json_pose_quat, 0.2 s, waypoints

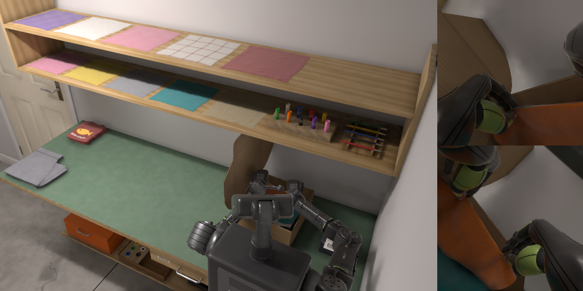R 660 105 150, 49 1 -87, 81 37 45, 0, tips 16 48 121, 22 57 126, 4 50 123, -12 49 122, -28 51 109. L 657 250 156, 50 9 -86, -79 -36 -49, 1, tips 13 -43 122, 21 -59 125, 4 -59 125, -13 -54 122, -28 -55 109. Base. Camera -678 -256 1384, 71 41 -58, 50 -86 0
{"right": {"position": [0.660, 0.105, 0.150], "rotation": [0.206, 0.541, 0.803, 0.144], "gripper": 0.000, "thumb": [0.016, 0.048, 0.121], "index": [0.022, 0.057, 0.126], "middle": [0.004, 0.050, 0.123], "ring": [-0.012, 0.049, 0.122], "little": [-0.028, 0.051, 0.109]}, "left": {"position": [0.657, 0.250, 0.156], "rotation": [0.182, -0.802, 0.537, -0.187], "gripper": 0.001, "thumb": [0.013, -0.043, 0.122], "index": [0.021, -0.059, 0.125], "middle": [0.004, -0.059, 0.125], "ring": [-0.013, -0.054, 0.122], "little": [-0.028, -0.055, 0.109]}, "base": [0.000, 0.000, 0.000]}

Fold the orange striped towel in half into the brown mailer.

{"right": {"position": [0.643, 0.104, 0.136], "rotation": [0.200, 0.542, 0.804, 0.140], "thumb": [0.017, 0.058, 0.117], "index": [0.020, 0.043, 0.121], "middle": [0.004, 0.049, 0.122]}, "left": {"position": [0.640, 0.249, 0.141], "rotation": [0.178, -0.804, 0.538, -0.180], "gripper": 0.000, "thumb": [0.018, -0.054, 0.117], "index": [0.020, -0.049, 0.121], "middle": [0.004, -0.054, 0.123]}}
